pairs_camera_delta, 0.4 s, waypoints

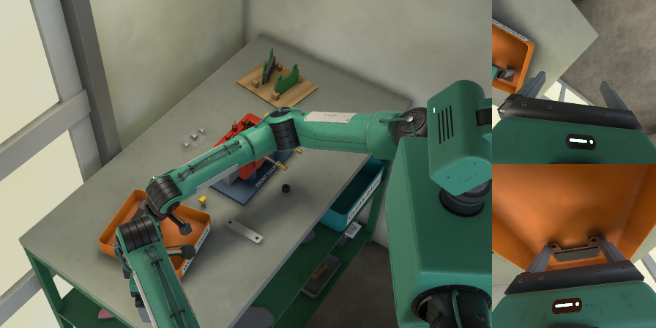R -266 181 1705, -32 52 79, -41 68 -61, 96. L -207 281 1376, 0 67 74, -6 74 -67, 110. Base. Camera 1415, 0 -67 -74

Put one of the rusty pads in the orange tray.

R: position x=+0 y=+1 z=+1 rotation rx=+0.0 ry=+0.4 rz=-0.5 grip=+14 | L: position x=+0 y=+0 z=+0 rotation rx=-0.1 ry=+0.0 rz=+0.0 | base forward=+0 left=+0 turn_left=+0.0
